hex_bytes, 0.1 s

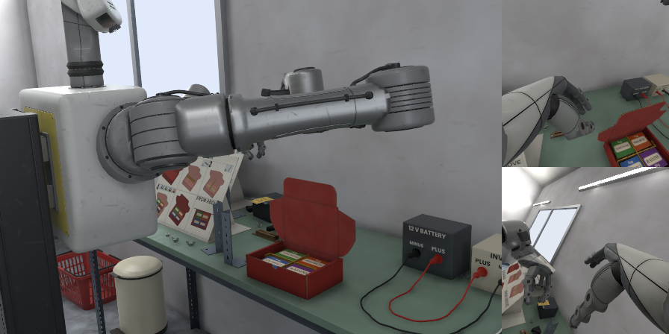R 85 150 1398, -14 71 69, 10 -69 72, 104, tips 9 -10 133, 26 113 135, 7 113 135, -11 43 71. L -2 295 1519, 38 84 -40, -72 0 -69, 22, tips 15 -32 134, 25 -70 135, 7 -70 135, -11 -43 72. Base. Camera 613, -1 22 98, 100 5 0

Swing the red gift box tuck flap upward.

6C677483584E7B89C0000800800800800800800800800800800800800800800800800800800C93800800800800800800800800800800800800800800800
